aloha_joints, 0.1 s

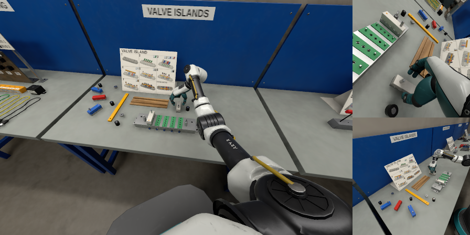R joints 57 17 57 46 -98 -64, 623 -288 54, -1 0 -100, 45 89 -1, 47, tips 15 16 124, 24 78 125, 6 78 125, -10 40 66, -21 39 60. Torso joints 332. Base. Head -23 46. Camera 89 -36 571, 61 -27 -74, -39 -92 2
[0.992, 0.293, 0.989, 0.796, -1.709, -1.114, 0.48, 0.015, 0.016, 0.124, 0.024, 0.078, 0.125, 0.006, 0.078, 0.125, -0.010, 0.040, 0.066, -0.021, 0.039, 0.060, 0.332, 0.000, 0.000, 0.000, -0.402, 0.795]

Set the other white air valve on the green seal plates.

[0.976, 0.290, 0.957, 0.792, -1.671, -1.144, 0.48, 0.015, 0.016, 0.124, 0.024, 0.078, 0.125, 0.006, 0.078, 0.125, -0.010, 0.040, 0.066, -0.021, 0.039, 0.059, 0.332, 0.000, 0.000, 0.000, -0.401, 0.795]
